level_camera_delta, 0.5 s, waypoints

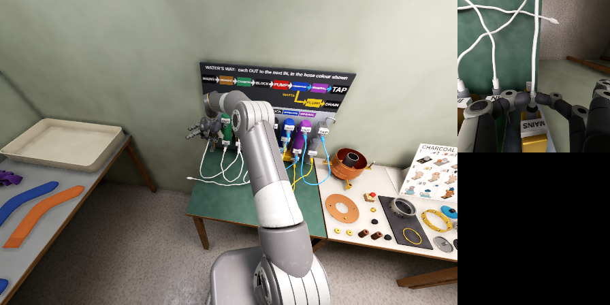R -115 748 776, -15 98 12, -97 -17 19, 6, tips 0 -17 157, 30 119 162, 0 12 160, -30 126 156. Base. Head -8 48. Camera 1712, 0 74 67, 100 0 0

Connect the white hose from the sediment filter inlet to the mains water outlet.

R503500506501500500494t500515491i500503497m500475483r500500500
